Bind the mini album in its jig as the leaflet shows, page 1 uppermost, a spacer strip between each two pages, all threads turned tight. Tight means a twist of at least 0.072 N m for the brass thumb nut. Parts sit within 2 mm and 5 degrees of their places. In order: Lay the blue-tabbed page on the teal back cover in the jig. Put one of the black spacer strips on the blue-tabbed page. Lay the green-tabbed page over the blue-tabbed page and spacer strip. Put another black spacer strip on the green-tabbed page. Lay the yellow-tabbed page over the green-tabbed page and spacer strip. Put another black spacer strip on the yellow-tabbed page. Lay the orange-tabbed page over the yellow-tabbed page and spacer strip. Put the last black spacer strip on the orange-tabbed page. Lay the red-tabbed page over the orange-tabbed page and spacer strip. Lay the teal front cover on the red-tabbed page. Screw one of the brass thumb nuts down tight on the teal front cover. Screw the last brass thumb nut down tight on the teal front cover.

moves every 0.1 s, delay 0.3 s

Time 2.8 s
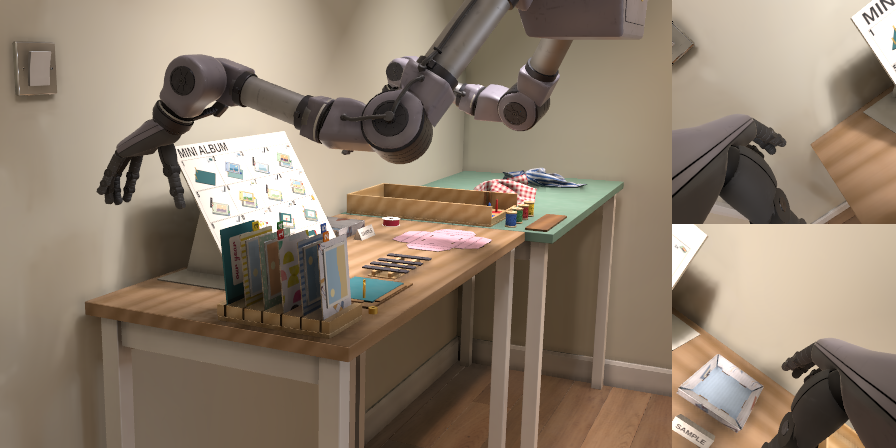C511 R520561797500600500411500545096t515488623i526605624m505606625r484606622l460602603e603528736 L424561608500600500589500455096t515512623i526395624m505394625r484394622l460398603e522528577

hold
R500497500 L500497500
R500490500e500491500 L500490500e500491500
R500482500e500482500 L500482500e500482500
R500480500e500478499 L499480500e500478500
R500485500e500482499 L500484500e501482500
R500492500e500490500 L500492500e501490500
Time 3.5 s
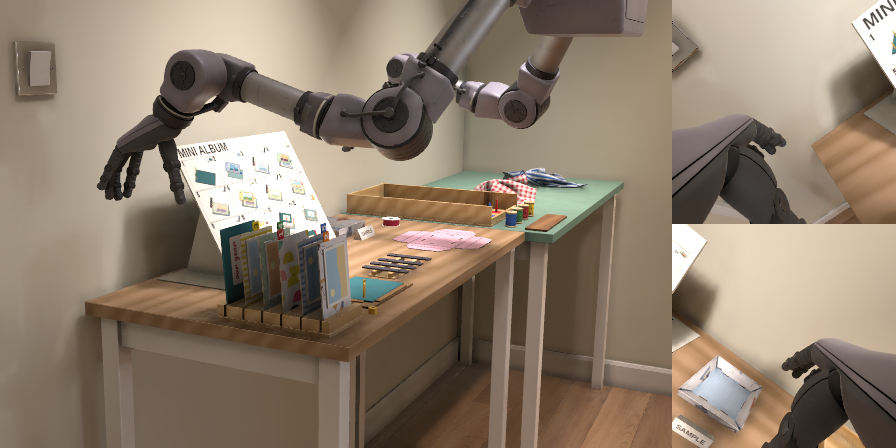C511 R520558797500600500411500545096t515488623i526605624m505606625r484606622l460602603e603527736 L424558608500600500589500455096t515512623i526395624m505394625r484394622l460398603e522527577

hold
hold
R500500500
hold
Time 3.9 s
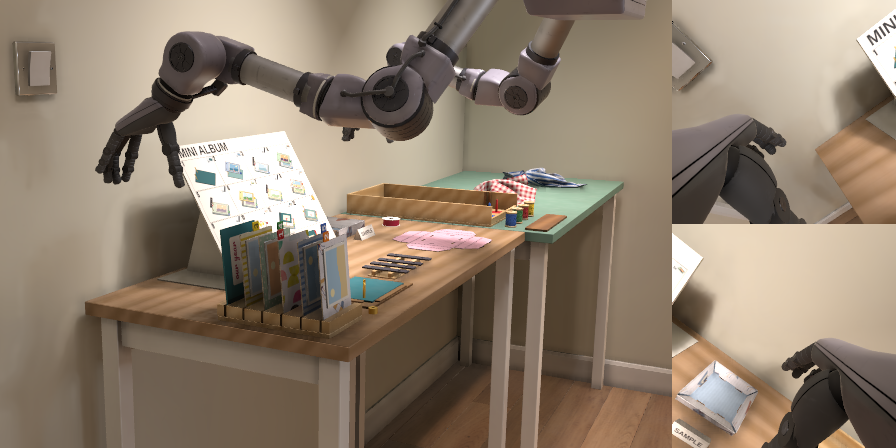C511 R520552797500600500411500545096t515488623i526605624m505606625r484606622l460602603e602520736 L424552608500600500589500455096t515512623i526395624m505394625r484394622l460398603e522520577

hold
B495504507
B486511522
B475520539
B465527554
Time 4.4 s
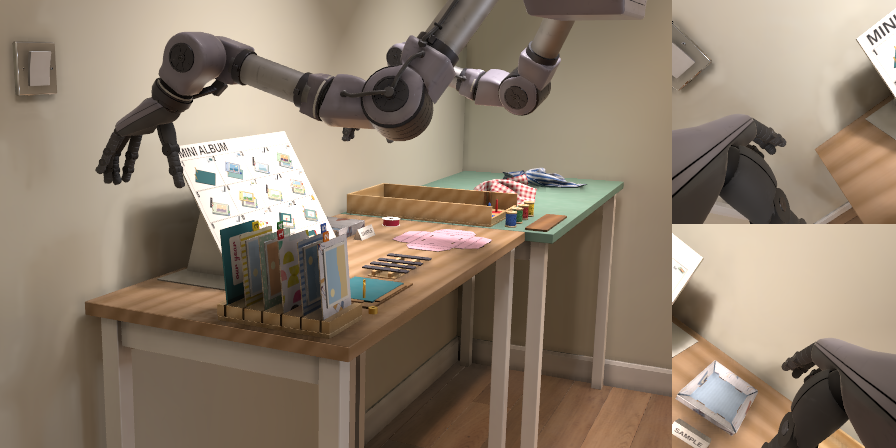C511 R520552797500600500411500545096t515488623i526605624m505606625r484606622l460602603e602520736 L424552608500600500589500455096t515512623i526395624m505394625r484394622l460398603e522520577

B458532562
B456533565
B457532564
B463528557
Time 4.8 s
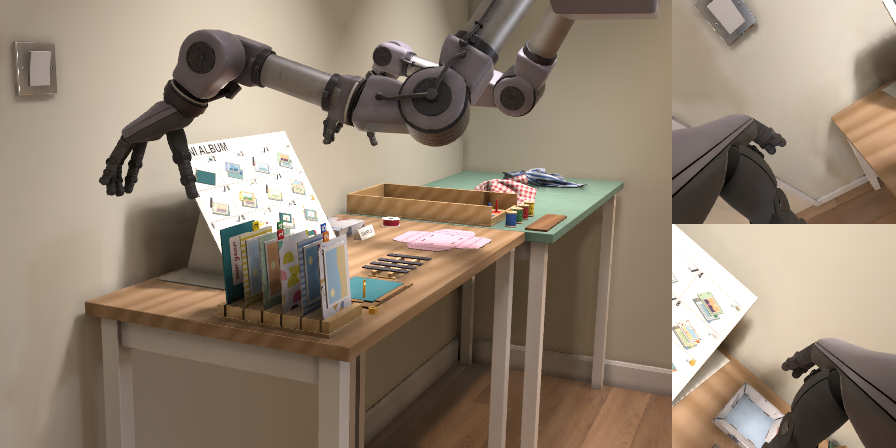C511 R507552772500600500406500533096t515488623i526605624m505606625r484606622l460602603e597520724 L435552572500600500594500467096t515512623i526395624m505394625r484394622l460398603e534520558

B471522544
B483513526
B494504511
B499501509
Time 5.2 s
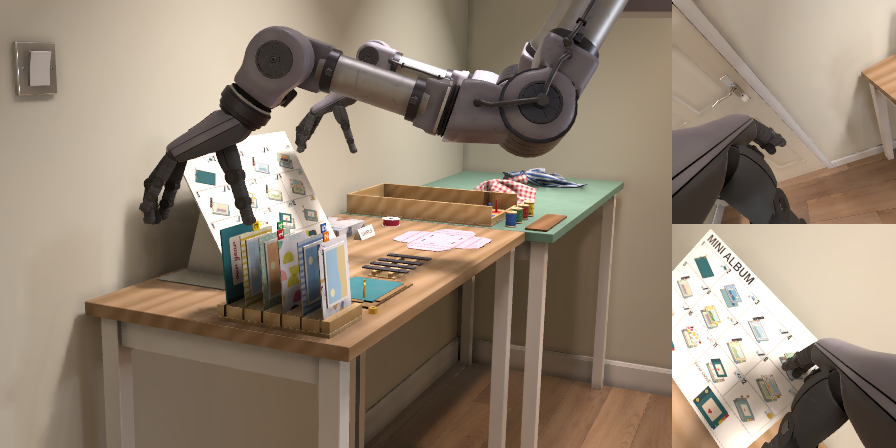C511 R494553732500600500401500516096t515488623i526605624m505606625r484606622l460602603e591520701 L460552522500600500599500484096t515512623i526395624m505394625r484394622l460398603e560520526

B499504519
L501500498 B497510534
B495514547
B493516558
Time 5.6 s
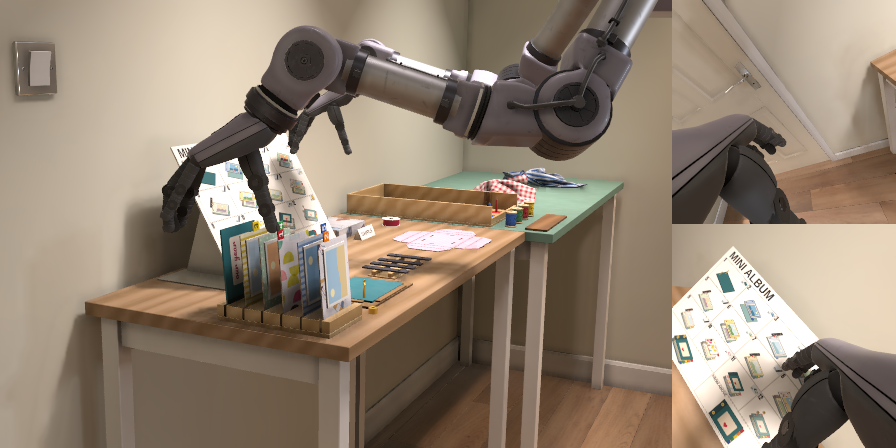C511 R491552725500600500401500511096t515488623i526605624m505606625r484606622l460602603e590520695 L466552514500600500599500489096t515512623i526395624m505394625r484394622l460398603e569520519

B491518566
B490520572
B490521576
B490520576
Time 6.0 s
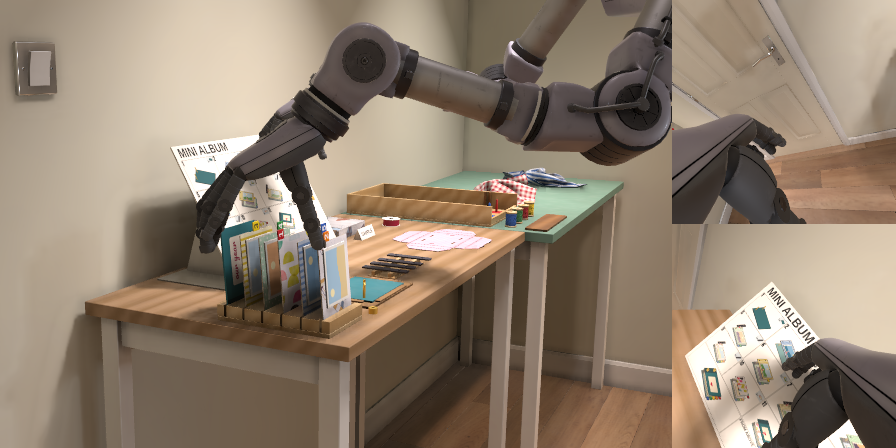C511 R476552697500600500400500497096t515488623i526605624m505606625r484606622l460602603e580520685 L483552485500600500600500503096t515512623i526395624m505394625r484394622l460398603e581520507

B490520574
B491519571
B492518566
B493516558
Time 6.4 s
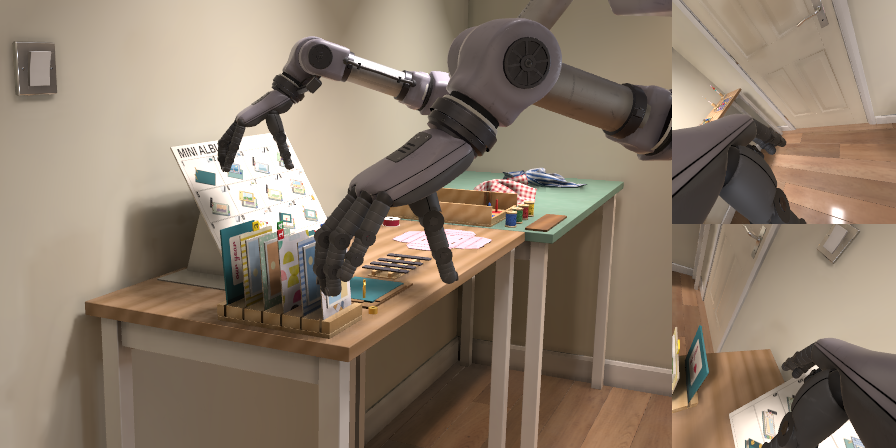C511 R462552652500600500403500475096t515488623i526605624m505606625r484606622l460602603e566520664 L516552447500600500597500525096t515512623i526395624m505394625r484394622l460398603e607520491

B494513547
B496509534
B497506522
B499502510
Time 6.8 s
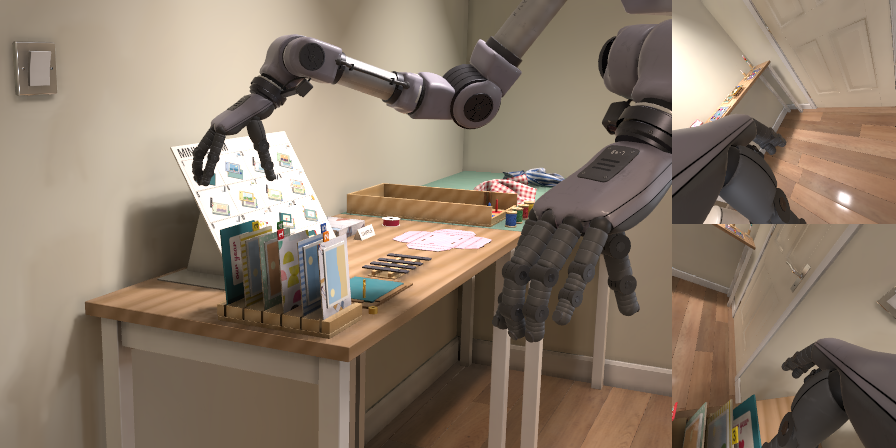C511 R459552613500600500410500457096t515488623i526605624m505606625r484606622l460602603e558520643 L550552421500600500590500543096t515512623i526395624m505394625r484394622l460398603e632520481

hold
hold
hold
hold
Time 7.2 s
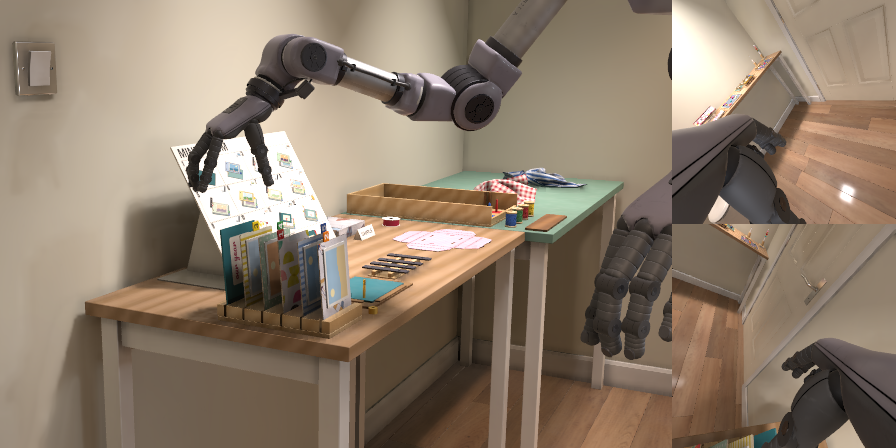C511 R459552601500600500412500452096t515488623i526605624m505606625r484606622l460602603e556520635 L561552415500600500588500548096t515512623i526395624m505394625r484394622l460398603e642520479

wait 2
Rr500499500
Rr502480500l502492504
Rr504448487l508464505
Rr505437457l512440485
Rr503456447l511445458
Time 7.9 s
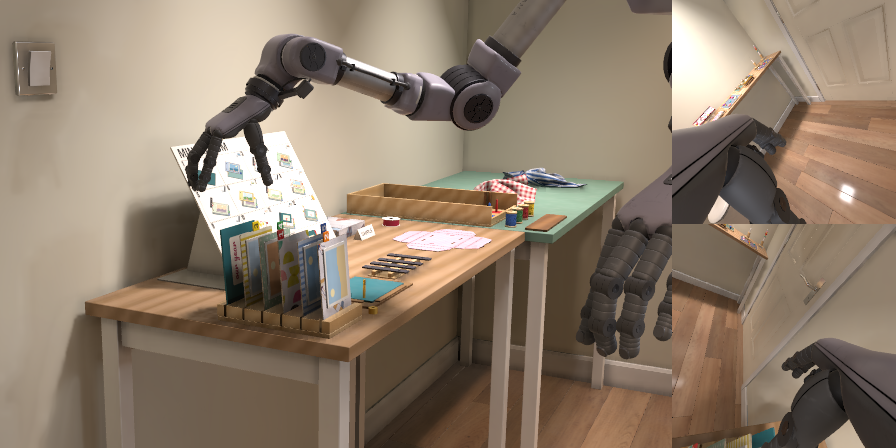C511 R459552602500600500412500452096t515488623i526605624m505606625r484606622l460602603e556520635 L561552415500600500588500548096t515512623i526395624m505394625r484394622l460398603e641520479

Rr501483461l505471454
Rr500499482l501494472
Rr500501494l500501490
Rt500501501i500499501m500498500l500501495
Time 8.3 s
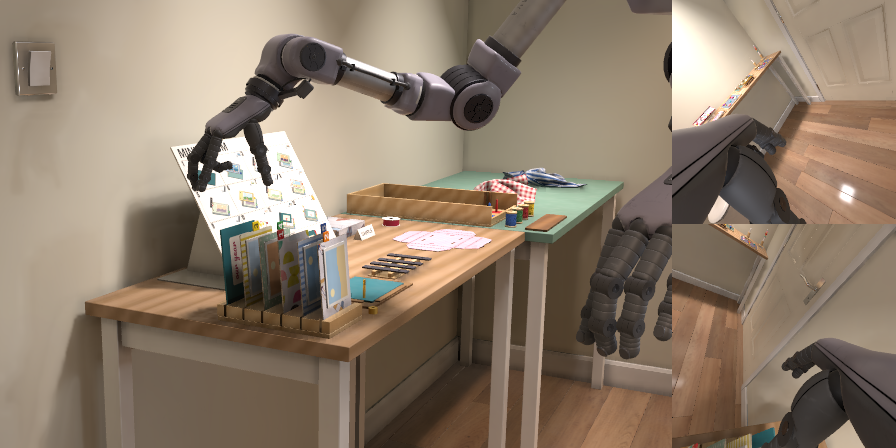C511 R459552602500600500412500452096t515488623i526605624m505606625r489541585l472543591e556520635 L561552415500600500588500548096t515512623i526395624m505394625r484394622l460398603e641520479

R501500500500501500500t500505501i500495501m500495500l500501497
R503500500500503500500t500508501i499492501m500492500
R506501500501505500500t500510501i499491500m500490500
R508501499501507500500t500511501i499494499m500489500
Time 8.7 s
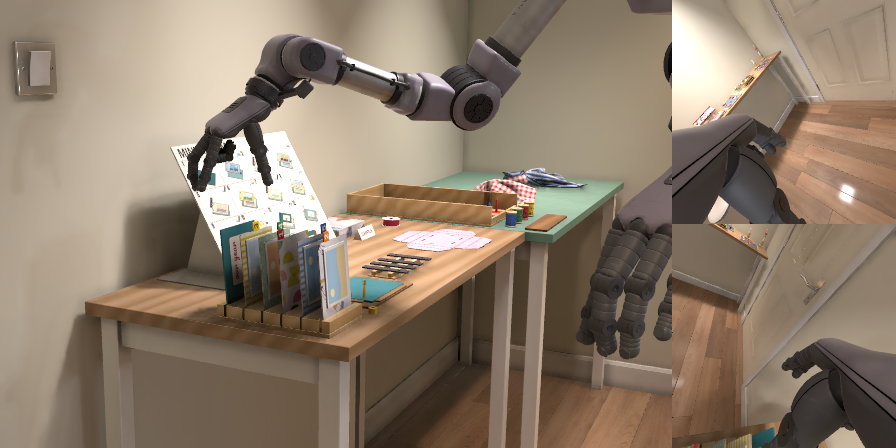C511 R459552602500600500412500452096t515488623i526605624m505606625r489540567l473537561e556520635 L561552415500600500588500548096t515512623i526395624m505394625r484394622l460398603e641520479

R512501499501510500500t500511500m500489500
R514501499501513500500t500511500i500496499m500489500
R517502499502516500500t500511500i499493500m500489500
R518502498501517500500t500511500i499491500m500488500
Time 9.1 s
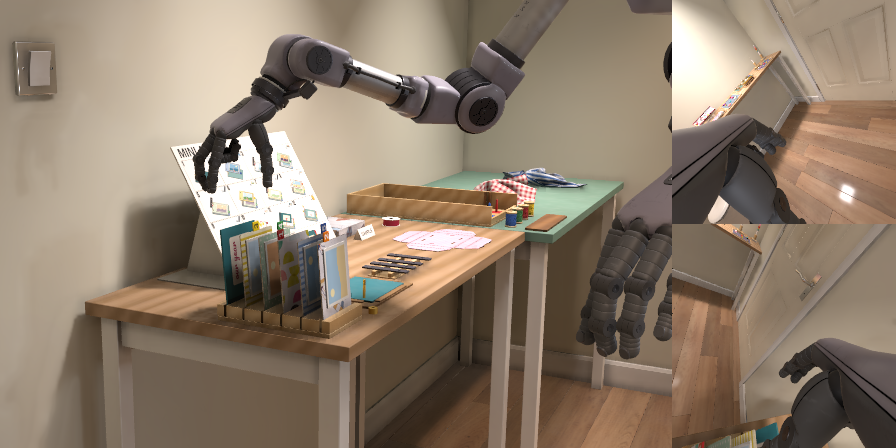C511 R461552602500600501409500458080t515499624i525593627m505595625r489541566l473538560e558522634 L561552415500600500588500548096t515512623i526395624m505394625r484394622l460398603e641520479

R520502499501518501500t500511500i499490500m500488500
R520501500501518501500t500510500i499490500m500488500
R519501499500518502500t500509500i499490500m500489500
R518501499500518502500t500509500i499489500m500489500
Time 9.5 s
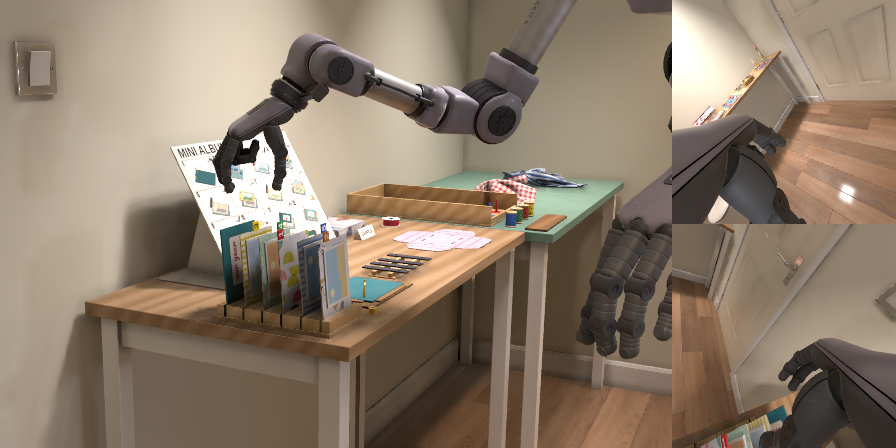C511 R468553601500600502402501479056t515512625i524586626m505581625r489541566l473538560e566526631 L561552415500600500588500548096t515512623i526395624m505394625r484394622l460398603e641520479

R519502499500518502500t500510500i499489500m500495500
R519502499500517502500t500510500i499489500m500495500
R518502499500516502500t500504500m500496500
R516502499500515502500t500504500i499494500
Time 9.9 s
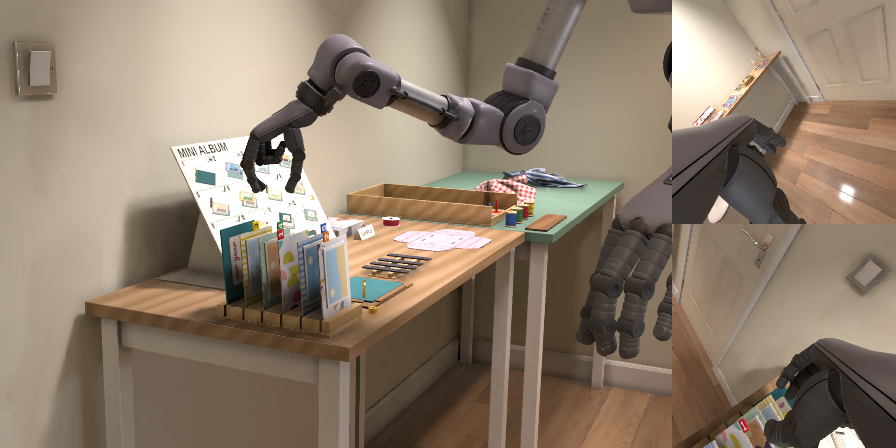C511 R476553601498600503400498507032t515523625i523573626m505567625r489541566l473538560e575530625 L561552415500600500588500548096t515512623i526395624m505394625r484394622l460398603e641520479

R513501499500513502500t500507498i500494499m500495499r500500499l500500499
R511502499500511502500t500501500i500498500m500499500l500500499
R509502499500508501500t499500500l500499500
R507502500500506501500t500498501i500501500l500500501
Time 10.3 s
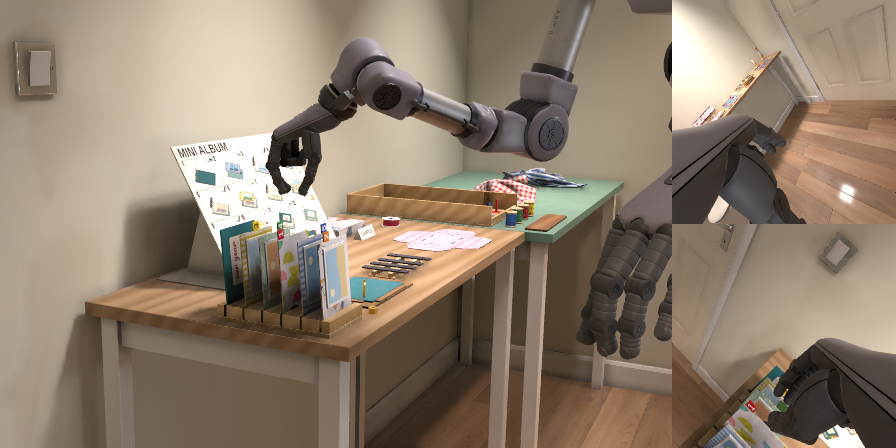C511 R484554601495600503405494530015t515531625i522562626m505561625r489541566l473538560e582532618 L561552415500600500588500548096t515512623i526395624m505394625r484394622l460398603e641520479

R505501500500504501500
R503501500500503501500r500500501
hold
hold
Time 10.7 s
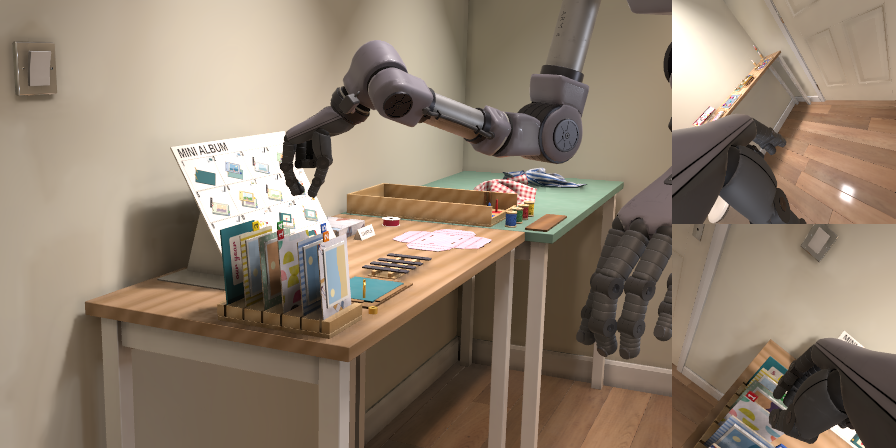C511 R488555600493600504410492543012t515533624i522560626m505560625r489541566l473537559e587533614 L561552415500600500588500548096t515512623i526395624m505394625r484394622l460398603e641520479

hold
B500497500
B498491500
B497486500
B498489500
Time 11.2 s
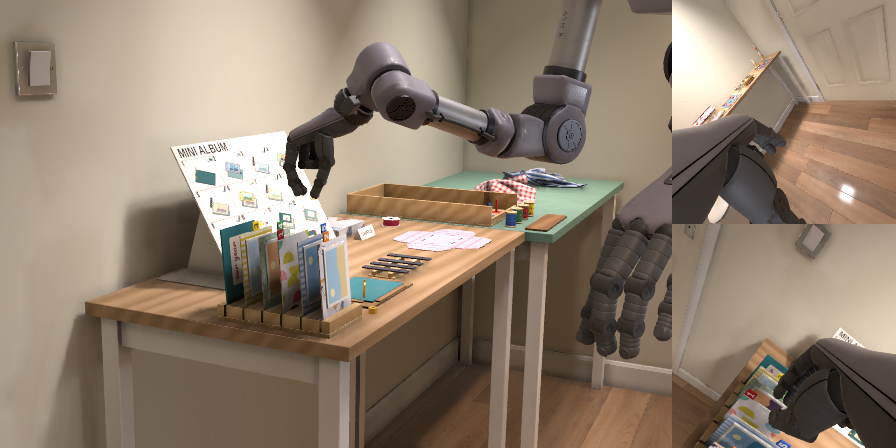C511 R488555600492600504411491545012t515533625i522560625m505560625r489541566l473538560e588533614 L561552415500600500588500548096t515512623i526395624m505394625r484394622l460398603e641520479

hold
hold
hold
hold
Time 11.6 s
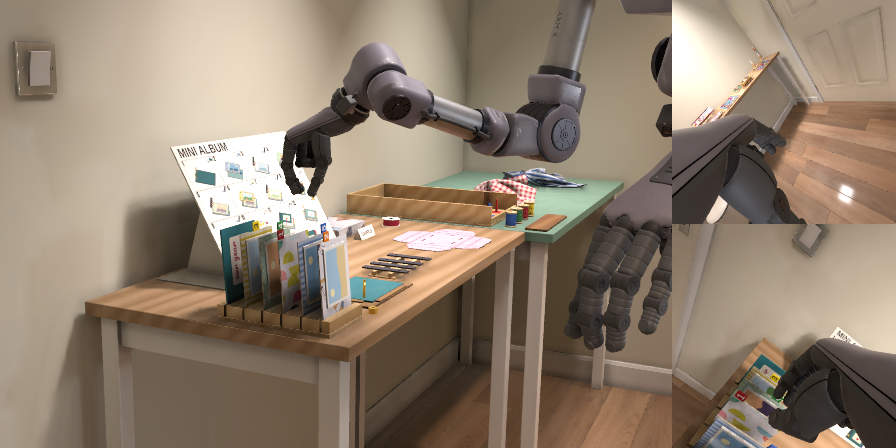C511 R487555605492600504411491545012t515533625i522560625m505560625r489541566l473538560e586533618 L559552420500600500588500548096t515512623i526395624m505394625r484394622l460398603e640520483

hold
R501505500t500501500i500499500m500499500
R503512499
R506521498
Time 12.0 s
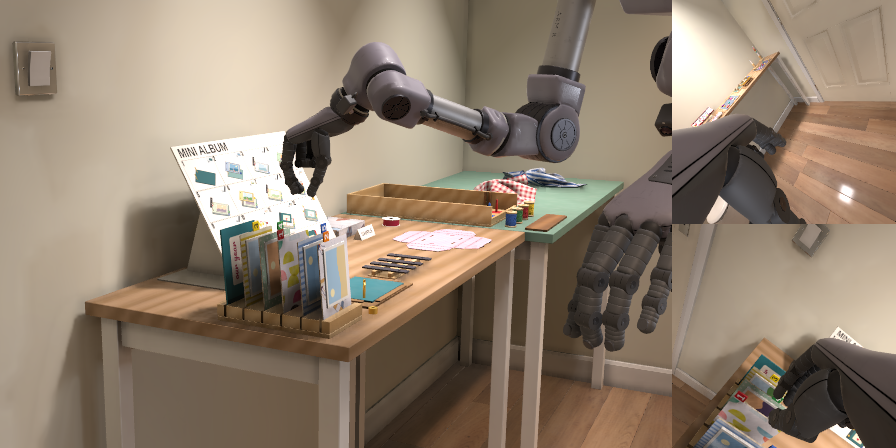C511 R487555604492600504411491545012t515533625i522560625m505560625r489541566l473538560e586533618 L559552419500600500588500548096t515512623i526395624m505394625r484394622l460398603e640520483

R508529498
R508534499
R506535499
R503529498
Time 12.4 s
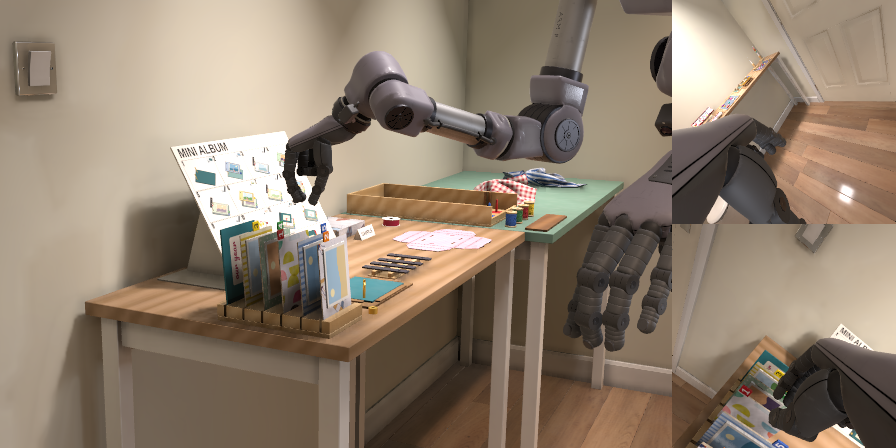C511 R488560604492600504411492545010t515534625i522559625m505559625r489541566l473538560e588534618 L559552419500600500588500548096t515512623i526395624m505394625r484394622l460398603e640520483

R502522499
R501514499
R501508500t500503500i500498500m500498500
Rt500506500i499495500m500495500
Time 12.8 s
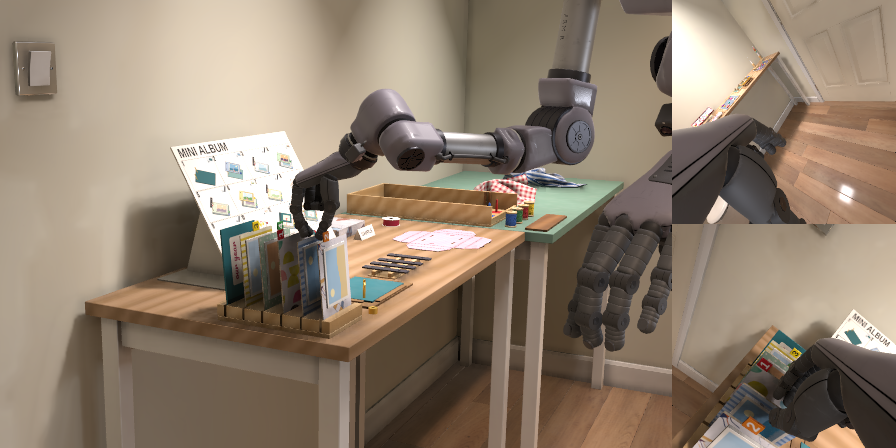C511 R491574603492600504411491545010t515534625i522559625m505559625r489541566l473538560e593534619 L559552419500600500588500548096t515512623i526395624m505394625r484394622l460398603e640520483

R500501500i499495500m500495500
Rt500506500i499494500m500495500
Rt500504499i500498499m500498499l500500499
Rt501509497i500496498m500497498r500500498l500500498
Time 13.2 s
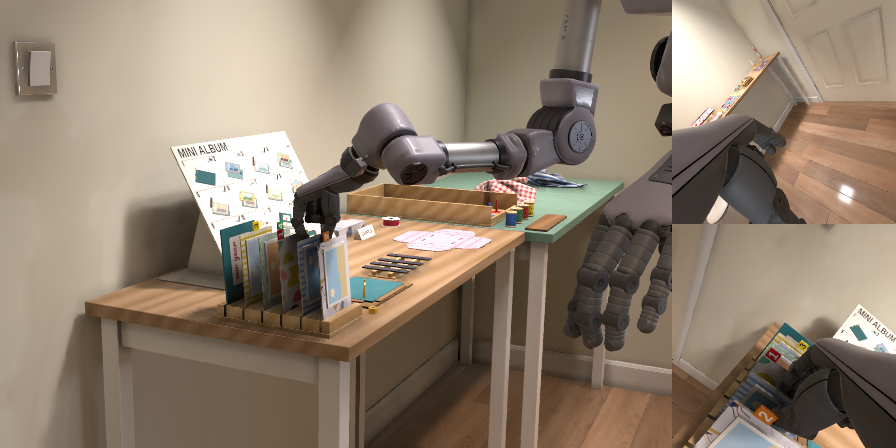C511 R491578603492600504411491545006t515537625i521558626m505557626r489541566l473538560e593534619 L559552419500600500588500548096t515512623i526395624m505394625r484394622l460398603e640520483

Rt502514494i500494497m500495496r500500497l500500497
Rt502515494i499493497m500494496
Rr500500497l500500498
R500499500t501513495m500494497r500500497l500500498
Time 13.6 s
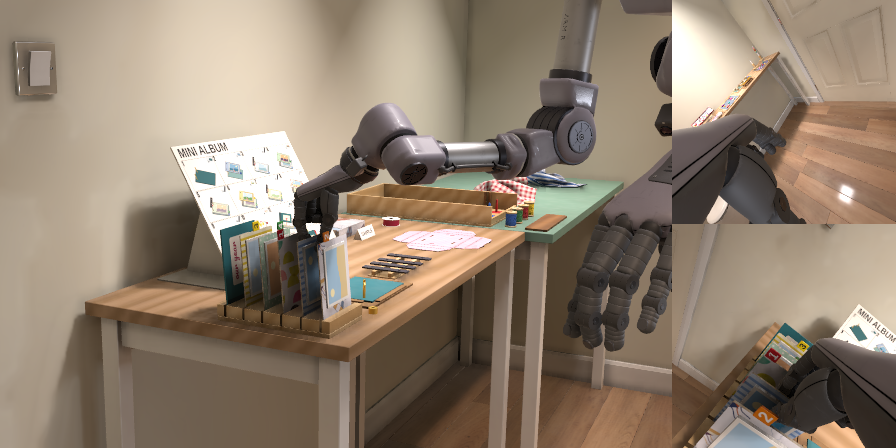C511 R491578603492600504411491545002t515538625i521555626m505555626r489541566l473538559e593534619 L559552419500600500588500548096t515512623i526395624m505394625r484394622l460398603e640520483

R499494500l500500498
R499489501r500500497l500500498
R500481504
R502474510m500494498r500501497l500501498
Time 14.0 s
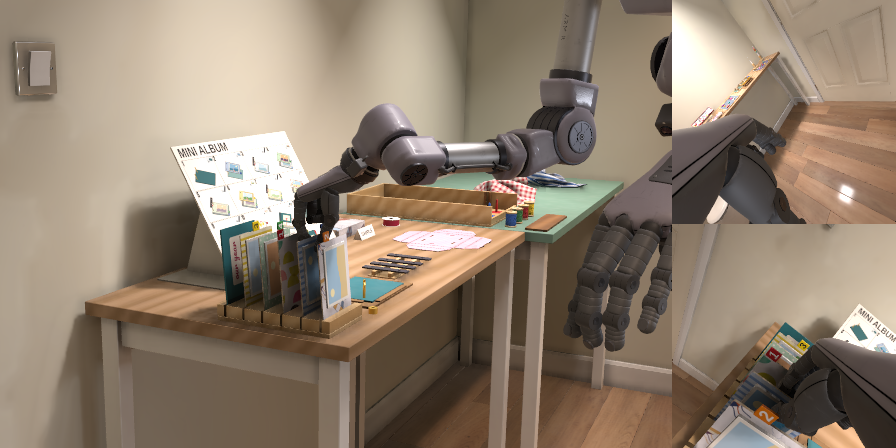C511 R491578603492600504411492545000t515540624i521555625m505555625r489541562l473538556e593534619 L559552419500600500588500548096t515512623i526395624m505394625r484394622l460398603e640520483

R507473520
R512475531
R519481541500500499500t502513496r500501498l500501498
R522484547499501498500
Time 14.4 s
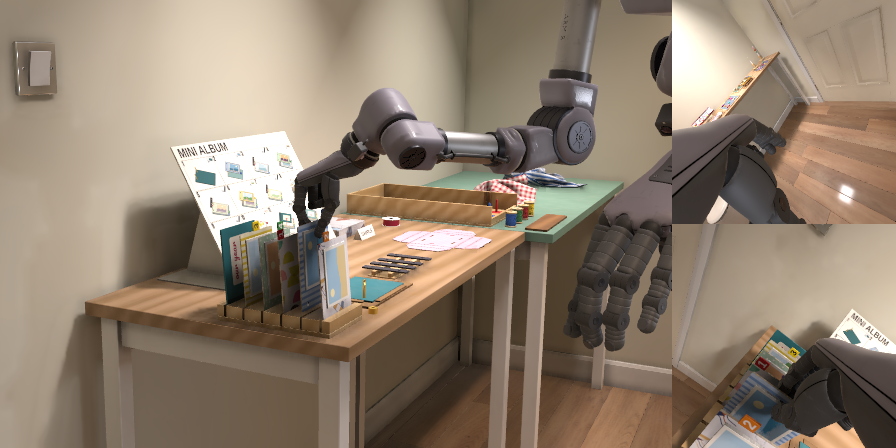C511 R491571605492600504411491545000t515539624i521555625m505555625r488541559l473538554e593535620 L559552419500600500588500548096t515512623i526395624m505394625r484394622l460398603e640520483

R521490548496501496500
R517495544492501493500
R513502537488502488500
R510507531486503484500
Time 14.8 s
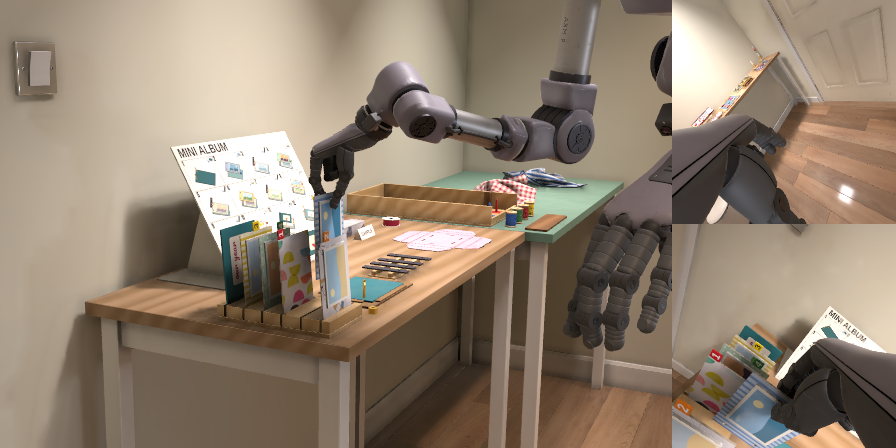C511 R499562621493600503411493545000t515539624i521555625m505555625r488542557l472539552e598535638 L559552419500600500588500548096t515512623i526395624m505394625r484394622l460398603e640520483

R508511526484505480500
R507515524483507476500
R507517524482510476500
R508518526481514477500
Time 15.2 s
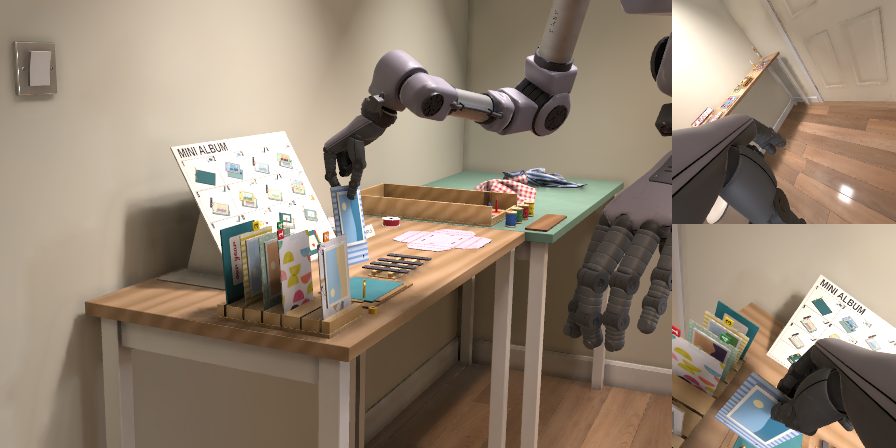C511 R505562637508599487413514547000t515539625i521555625m505554625r488542556l472539552e594522673 L559552419500600500588500548096t515512623i526395624m505394625r484394622l460398603e640520483

R508518527480517480500
R508519526480520483500
R509518526480522486500
R511517525481524489500
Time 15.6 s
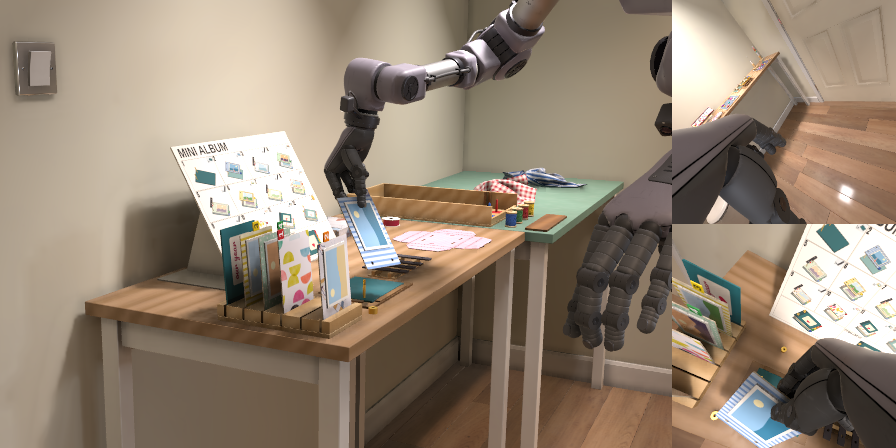C511 R510569646536584460431553550000t515539625i521555625m505554625r488542556l472539552e580497696 L559552419500600500588500548096t515512623i526395624m505394625r484394622l460398603e640520483

R511516525483526491500
R513516524484527493500
R514515523485528495500
R514514522486529497500
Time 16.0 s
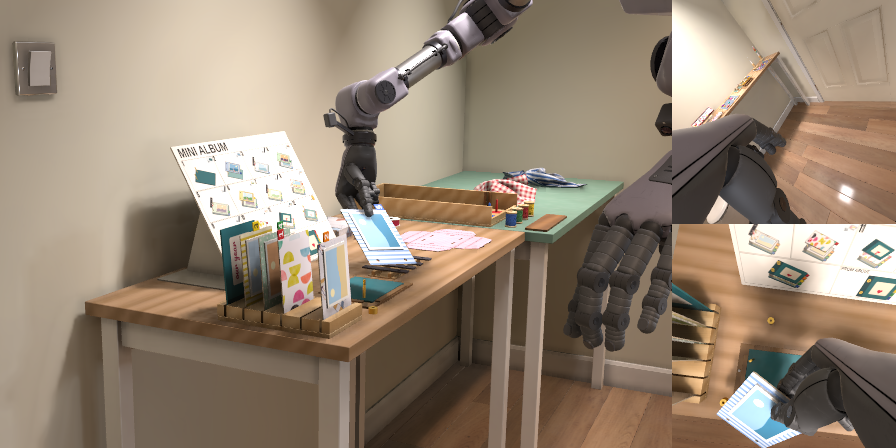C511 R514575655534559427462580547000t515539625i521555625m505554625r488542556l472539552e575482703 L559552419500600500588500548096t515512623i526395624m505394625r484394622l460398603e640520483

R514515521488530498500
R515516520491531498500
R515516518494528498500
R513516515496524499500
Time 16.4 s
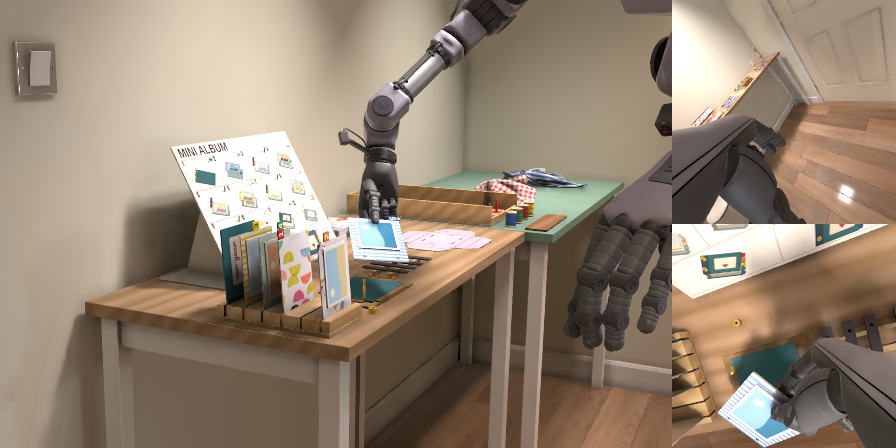C511 R519581665502538407486592537000t515539625i521555625m505554625r488542556l472539552e577478705 L559552419500600500588500548096t515512623i526395624m505394625r484394622l460398603e640520483

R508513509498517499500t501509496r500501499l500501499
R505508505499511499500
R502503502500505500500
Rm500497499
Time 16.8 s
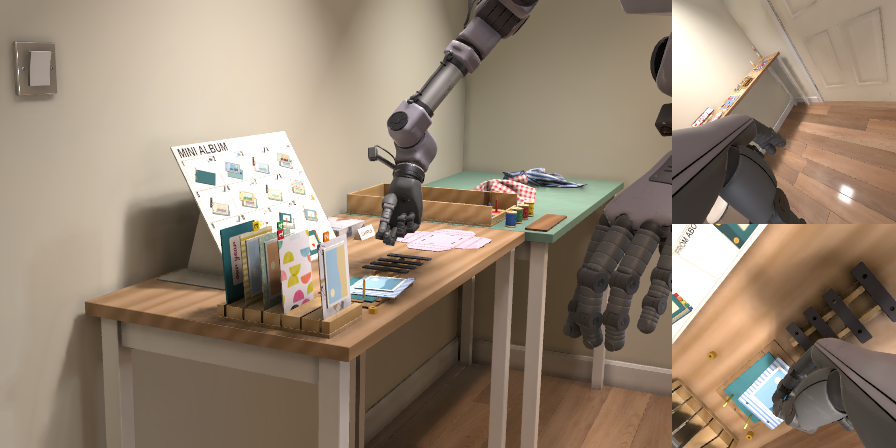C511 R523587673465529411502595530000t515544623i521553625m505551624r488542556l472539552e584480706 L559552419500600500588500548096t515512623i526395624m505394625r484394622l460398603e640520483

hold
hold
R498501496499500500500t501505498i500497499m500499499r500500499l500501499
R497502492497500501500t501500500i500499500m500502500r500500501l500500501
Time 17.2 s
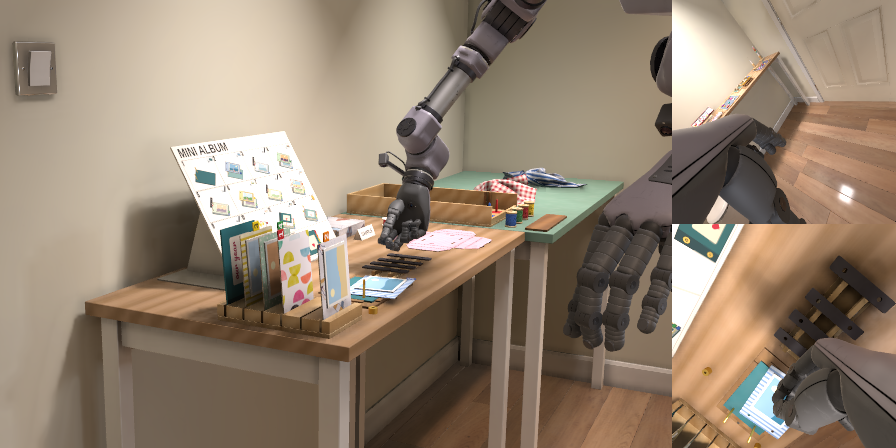C511 R524590674456528415505596529000t515544623i521553625m505551624r488543555l472540551e587481706 L559552419500600500588500548096t515512623i526395624m505394625r484394622l460398603e640520483

R495504487495500502500r500499503l500499502
R493505484495500503500t500501500r500498504l500498503
R492505484496500502500l500499503
R493504486r500499502l500499502
